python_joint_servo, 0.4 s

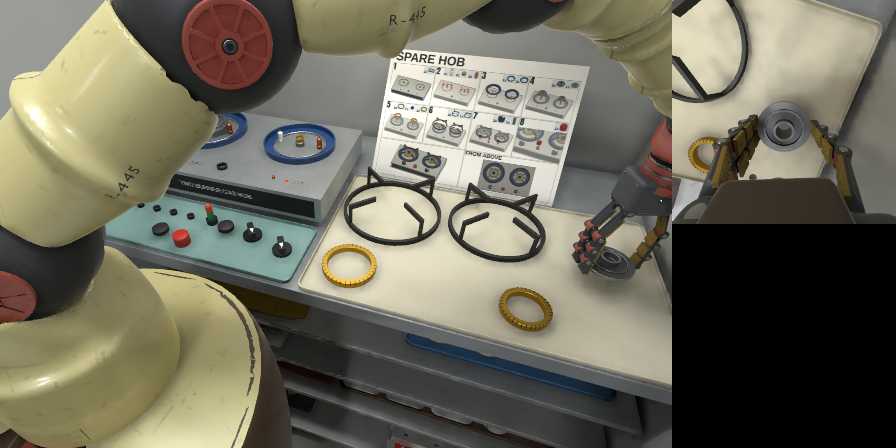R joints 57 54 19 50 1 57 -68, 459 -653 868, 0 1 -100, 19 -98 -1, 80. Torso joints 250. Base. Camera -120 -295 1381, 73 17 -66, 22 -98 -1
arm.servo_j([0.993, 0.935, 0.337, 0.871, 0.011, 0.999, -1.194])
arm.gripper.move(0.080)
torso.move(0.250)
base.move(0.000, 0.000, 0.000)

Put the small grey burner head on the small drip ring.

arm.servo_j([0.912, 0.739, 0.395, 1.038, 0.015, 0.970, -1.163])
arm.gripper.move(0.071)
